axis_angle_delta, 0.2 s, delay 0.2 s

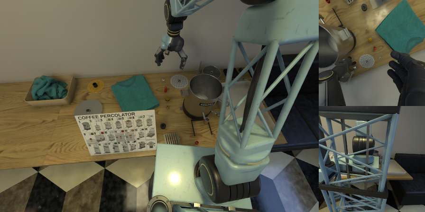R 643 198 349, 0 1 -100, 31 95 1, 106, tips 0 -70 176, 30 60 178, 0 60 178, -30 60 178. Base. Camera 7 209 925, 50 4 -86, 8 -100 0

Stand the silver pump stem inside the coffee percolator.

position: 3.6 -4.2 -1.6; rotation: 0.04 -0.03 -1.00 13.5; gripper: 7.5; thumb: 0.0 1.5 -0.1; index: 0.0 -1.9 0.0; middle: 0.0 -1.9 0.0; ring: 0.0 -1.9 0.0
base: 0.0 0.0 0.0
